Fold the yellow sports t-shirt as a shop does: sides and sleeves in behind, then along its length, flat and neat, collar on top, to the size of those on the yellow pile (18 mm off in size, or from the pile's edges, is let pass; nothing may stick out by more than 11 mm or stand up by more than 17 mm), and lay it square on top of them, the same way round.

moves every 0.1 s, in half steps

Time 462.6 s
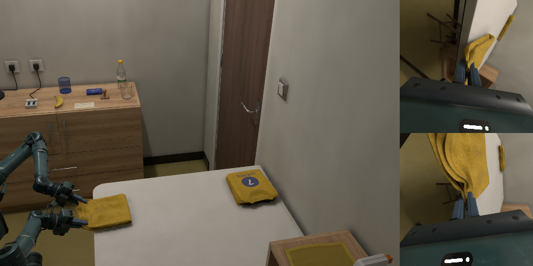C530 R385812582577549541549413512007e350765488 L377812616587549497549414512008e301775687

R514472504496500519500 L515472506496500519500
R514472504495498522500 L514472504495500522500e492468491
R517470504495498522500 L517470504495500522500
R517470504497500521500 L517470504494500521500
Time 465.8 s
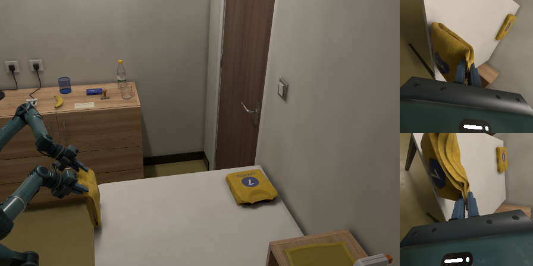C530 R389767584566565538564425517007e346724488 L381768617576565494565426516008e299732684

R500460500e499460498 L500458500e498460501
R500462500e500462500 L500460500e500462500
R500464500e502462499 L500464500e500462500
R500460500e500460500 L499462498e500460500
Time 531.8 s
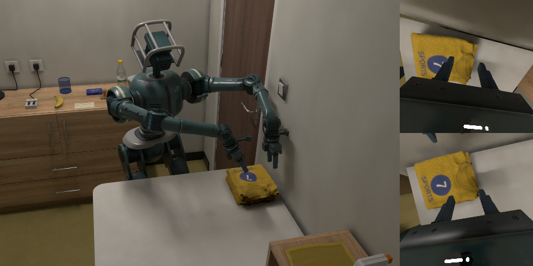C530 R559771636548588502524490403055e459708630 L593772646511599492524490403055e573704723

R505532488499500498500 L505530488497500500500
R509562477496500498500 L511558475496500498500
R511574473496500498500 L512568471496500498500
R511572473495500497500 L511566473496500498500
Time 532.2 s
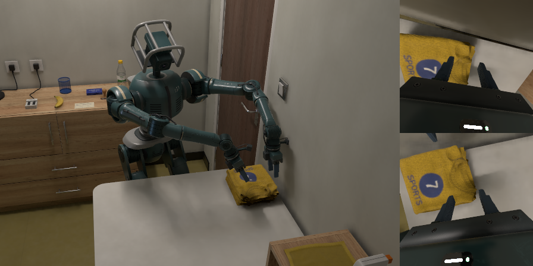C530 R561783632549587500524487404055e461715631 L595784641511599490524487404055e572710719

R508564475495500497500 L509558477494500500500
R507556481495500497500 L509552479494500500500
R507548484496500498500 L506546482495500497500
R504542486496500498500 L504540486495500497500
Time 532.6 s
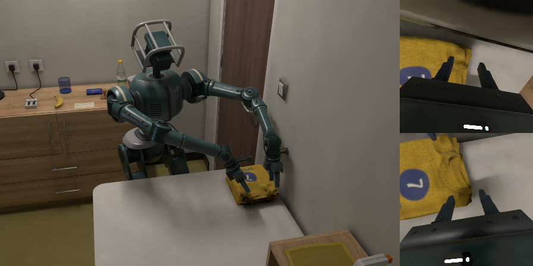C530 R563795627550587498524484404055e463724633 L596795637513598486524484404055e570717714

R502534490 L502532490
R502530493499500498500 L502530493
R502526493 L502526493
R502524493 L502524496
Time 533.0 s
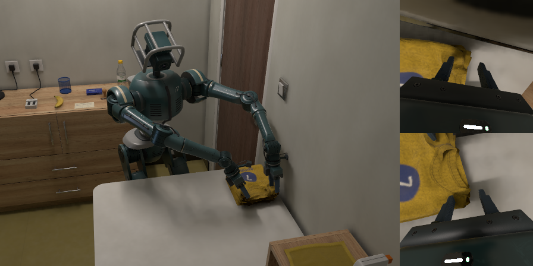C530 R563801626551586497524483404055e464729635 L597801635513598485524483404055e569721711

R500522497 L500520497
R500518497 L500518497
R500512497 L500512497
R502508499 L500510497
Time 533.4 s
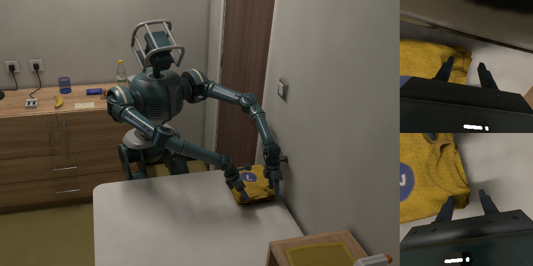C530 R563804625551586497524483404055e465732636 L597804635513598485524483404055e568724710

hold
hold
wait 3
R500502497
hold
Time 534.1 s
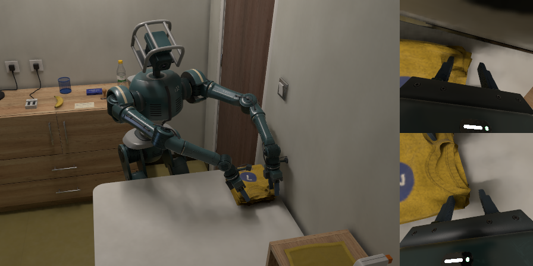C530 R563804625551586497524483404055e465733636 L597805635513598485524483404055e568724710

hold
hold
R500502500
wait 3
L500502497
R500502497 L500502494
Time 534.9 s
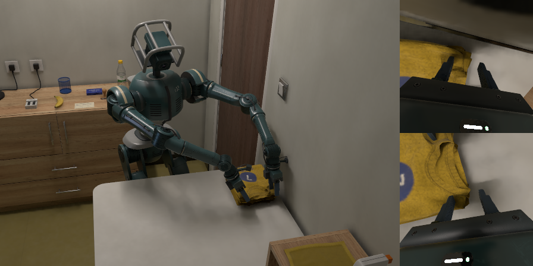C530 R563805625551586497524483404055e465733636 L597805635513598485524483404055e568724710

L502502493
R500504497 L502500493
R500504497 L502500493
R502504496 L502502493
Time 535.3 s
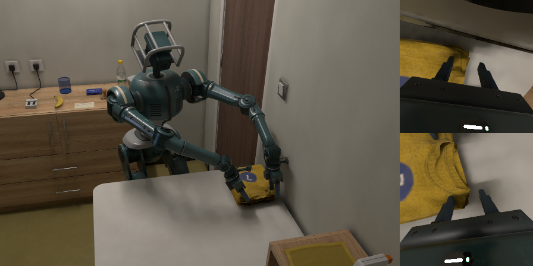C530 R563805625551586497524483404055e465733637 L597805633513598485524483404055e566725708

R500504494498500501500 L502502493
L502502493
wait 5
L502502499
hold
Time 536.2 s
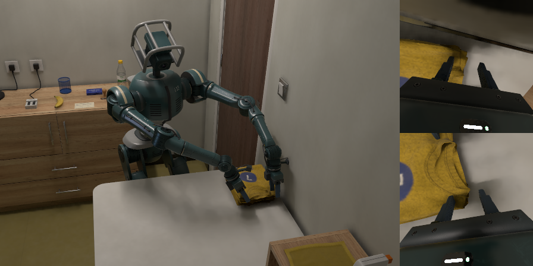C530 R563805625551586497524483404055e465734637 L597805632513598485524483404055e565726707

L502502499
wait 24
R500504494 L500502497
R502504493 L502502493500502500500
R502504493 L501502492
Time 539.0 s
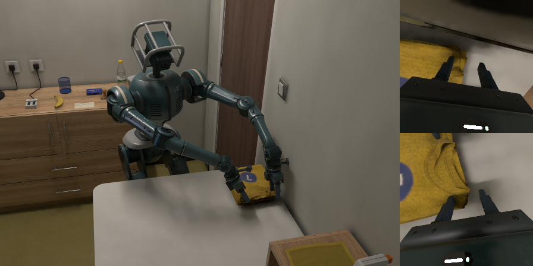C530 R563805624551586497524483404055e465734637 L598805632513598485524483404055e565727706

R502504493497500500500 L501502492
R502504493 L502502493
R502504493 L502502493
R502504493 L502502493
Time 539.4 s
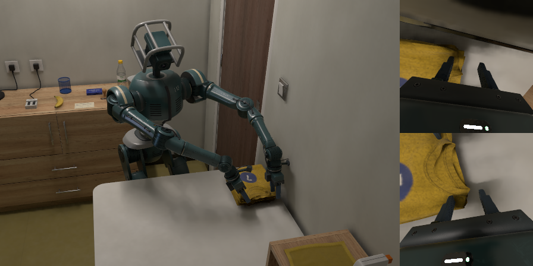C530 R563805624551586497524483404055e466734638 L598805630513598485523483404055e563728704

R502504493 L502502493
L500502494
hold
L502502499498500501500
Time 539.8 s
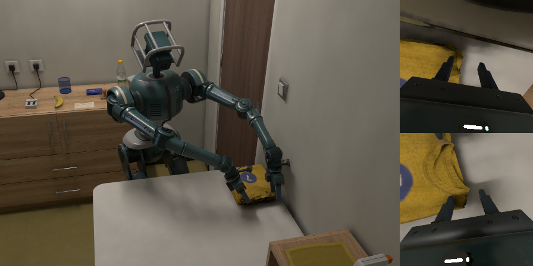C530 R564805623551586497524483404055e466734638 L598805629513598485523483404055e562728703

hold
hold
hold
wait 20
L502506499
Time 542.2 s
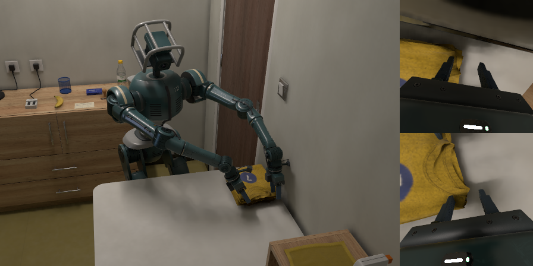C530 R564805623551586497524483404055e466734638 L598806629512598485523482404055e563728703

L502508499
L500508500
L500508500
L502508499
hold
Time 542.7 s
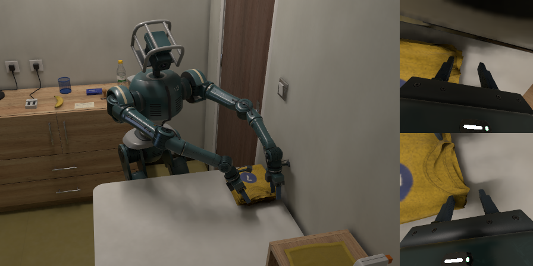C530 R564805623551586497524483404055e466734638 L598806630512598485523482404055e562729703

L502506496
L502506493
L502506493
L502506490
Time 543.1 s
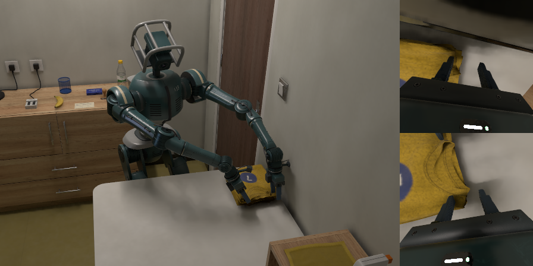C530 R564805623551586497524483404055e466734638 L598806629512598485523483404055e561730702

L502506490
L502506490
L501506492
hold
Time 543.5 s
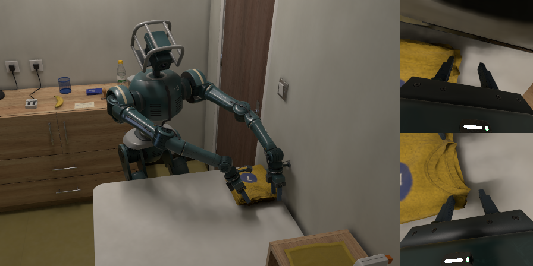C530 R564805623551586497524483404055e466734638 L599806628512598485523483404055e559731700

hold
hold
hold
R500490494496500498500 L500492497497500500500
R502474493494500500500 L500476497496500498500
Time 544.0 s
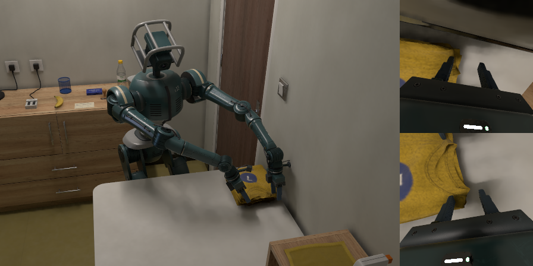C530 R563804623551586496524482405055e465734637 L598806627512598485523483404055e560730700

R503460495494500500500 L500462497495500497500
R500454500496500498500 L500452500495498497500
R498446501 L500444506
R497440503500500500500 L496440511501500502500
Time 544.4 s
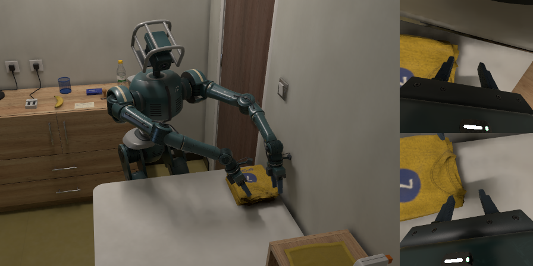C530 R564795622552585494523479405055e464726634 L598796627514597482523479405055e565722705

R497434505 L493438519e518450524
R495436510503500500500 L490438522501500502500
R493442514506500500500 L489444525504500502500
R494452515507500502500 L491454526507500502500
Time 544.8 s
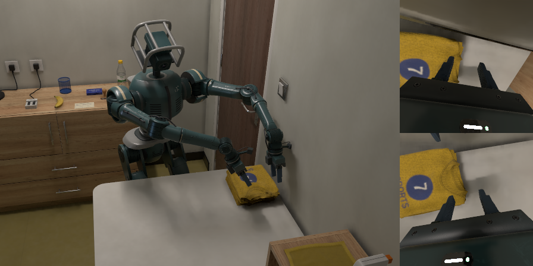C530 R562780625551586496523481405055e461718631 L596782633513598484523482404055e568713711

R496458519507500502500 L492460528507500502500
R494462524507500502500 L493464529507500502500
R492466528506500500500 L490468532507500502500
R492474528506500500500 L489476530
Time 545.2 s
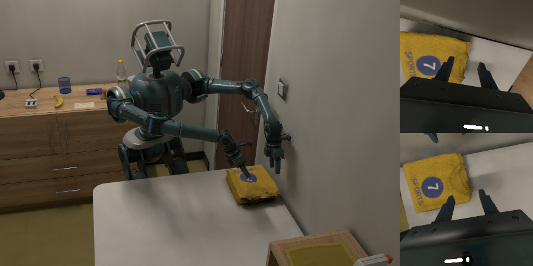C530 R561773630550586499523486404055e459712630 L594774639512599489523486404055e570707716

R496484517504500502500 L496486519504498502500
L499496508
hold
R500502500
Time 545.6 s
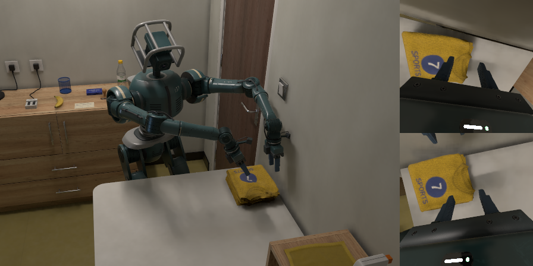C530 R560771631550587500523487404055e459711630 L594773641511599490524488404055e571706718

hold
hold
B497500500
B486500500
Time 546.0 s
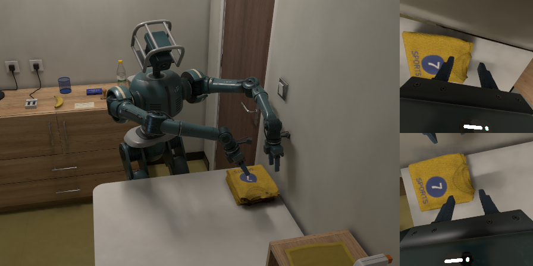C530 R560772631550587501524487404055e459711630 L594773641511599490524488404055e571706719

B471500500
B456500500
B447500500
B441500500
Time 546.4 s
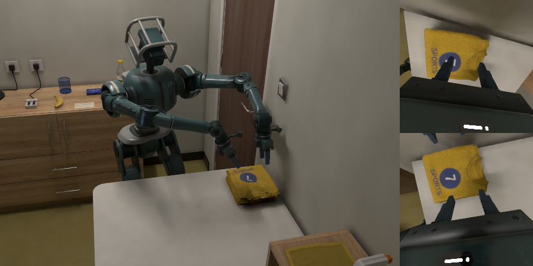C530 R549771647550587501524487404055e450711643 L583773657511599490524488404055e562706732

B440500500
B444500500
B453500500
B465500500
